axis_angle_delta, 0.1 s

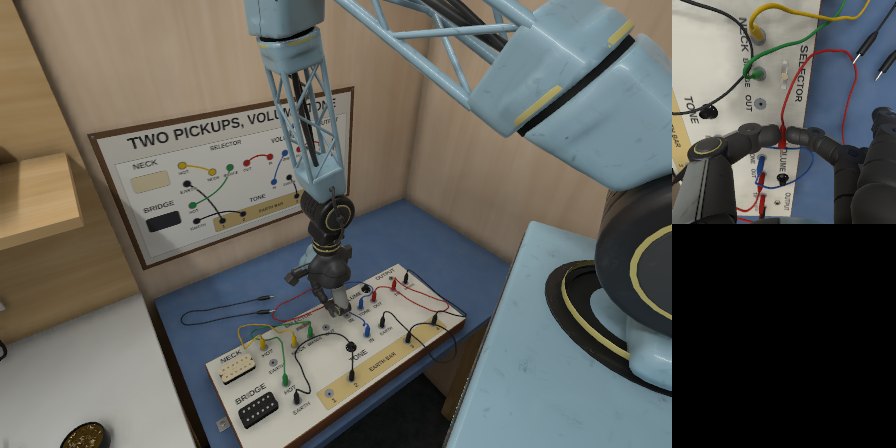R 508 -131 72, 1 0 -100, 93 -36 1, 3, tips 0 -16 158, 30 116 164, 0 11 160, -30 116 164. Base. Camera 182 341 724, 44 -68 -59, -84 -55 2

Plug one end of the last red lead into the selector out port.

position: 0.0 0.0 -0.1; rotation: 0.56 0.75 -0.36 0.1; gripper: 0.0; thumb: 0.0 0.5 -0.3; index: 0.0 -0.2 0.2; middle: 0.0 -0.8 -0.4; ring: 0.0 -0.3 0.2
